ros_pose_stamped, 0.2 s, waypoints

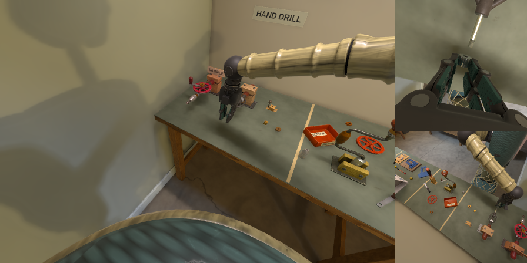R 705 193 865, -4 0 -100, -11 -99 0, 22. Base. Camera 121 37 1389, 60 32 -73, 47 -88 0
pose: {position: {x: 0.7050, y: 0.1930, z: 0.8647}, orientation: {x: 0.998, y: -0.055, z: -0.019, w: 0.000}}
gripper: {position: 0.0216}
base: {forward: 0.0000, left: 0.0000, turn_left: 0.000}

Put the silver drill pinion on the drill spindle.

pose: {position: {x: 0.7230, y: 0.1888, z: 0.8664}, orientation: {x: 0.998, y: -0.062, z: -0.019, w: 0.002}}
gripper: {position: 0.0015}
base: {forward: 0.0000, left: 0.0000, turn_left: 0.001}
